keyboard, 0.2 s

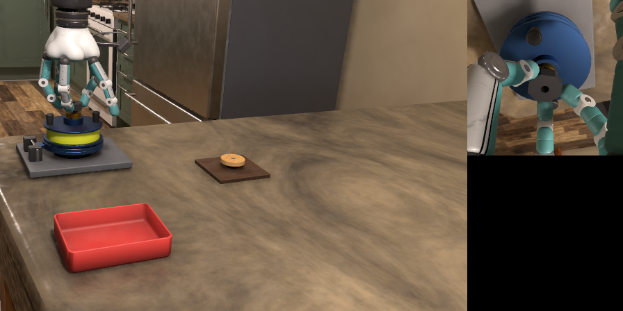R -293 295 1034, 1 100 0, -61 1 -79, 32, tips 0 -24 147, 89 -29 146, 14 19 146, -14 19 147, -89 -29 146. Base. Camera 421, 3 34 94, 100 -10 0

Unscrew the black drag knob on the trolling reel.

> e4 thumb 0 -1 0 ring -1 1 0
